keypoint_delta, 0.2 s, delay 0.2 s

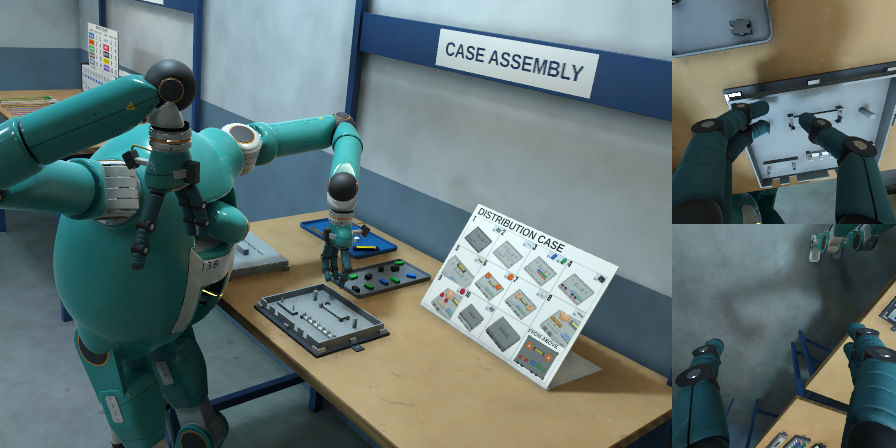R -213 399 943, 1 100 0, 38 0 92, 126, tips 0 -75 146, 12 74 147, -12 74 147. L 69 702 1527, 3 100 -6, 44 -6 -90, 31, tips 0 25 146, 12 -24 147, -12 -24 147. Base. Camera 780, 3 34 94, 100 -9 0

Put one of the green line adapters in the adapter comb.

R500500500i500500500m500500500 L520500564522502539482499485t500500500i500500500m500500500
